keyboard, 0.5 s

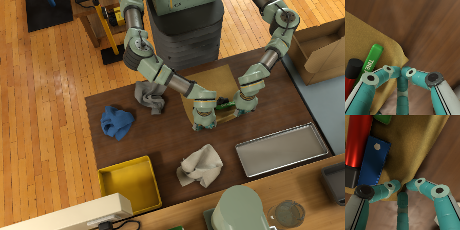R 48 1139 471, 0 100 0, 16 0 -99, 13, tips 0 -12 146, 13 8 146, -13 8 146. L 211 1119 521, 0 100 0, 97 0 -25, 0, tips 0 6 147, 7 -7 147, -7 -4 142. Base. Camera 1953, -7 91 42, 100 7 0

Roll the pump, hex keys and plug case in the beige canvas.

R> a1 w6 x13 thumb 0 7 0 index -6 -4 0 middle 5 -3 0 L> z20
